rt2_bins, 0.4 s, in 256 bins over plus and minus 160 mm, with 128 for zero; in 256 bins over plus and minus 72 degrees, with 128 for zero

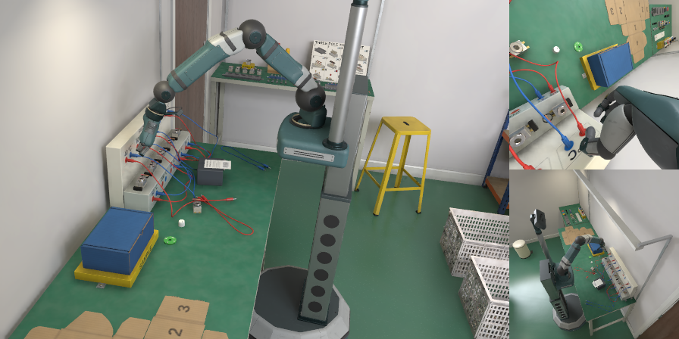R 624 279 1062, 52 -39 -76, -9 86 -51, 13, tips 17 27 106, 17 66 108, 7 44 74. Base. Camera -44 1718 1824, 15 -87 -47, -97 -21 8

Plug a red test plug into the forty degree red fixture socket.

0 128 128 128 128 128 128 220 128 128 128 128 128 128 128 128 128 108 128 128
